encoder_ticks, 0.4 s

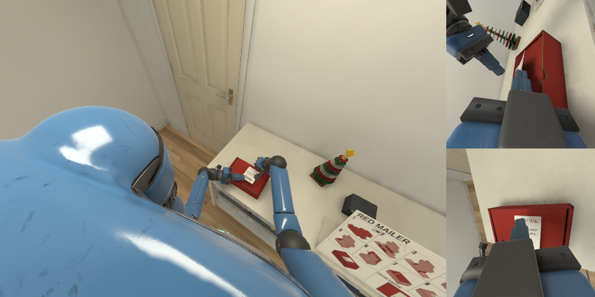R joints -32 26 67 15 -69 25, 564 148 134, 22 42 -88, 13 -91 -40, 0. L joints 29 -6 77 -100 79 1, 464 185 108, 59 -78 -23, -37 -1 -93, 0. Torso joints 845. Base. Camera 89 44 912, 48 36 -80, 60 -80 0
1685,2344,2815,2216,1263,2328,0,2383,1984,2924,909,2944,2059,0,845,0,0,2048

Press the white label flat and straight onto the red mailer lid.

1674,2372,2675,2224,1377,2309,0,2383,1984,2925,909,2944,2059,0,845,0,0,2048
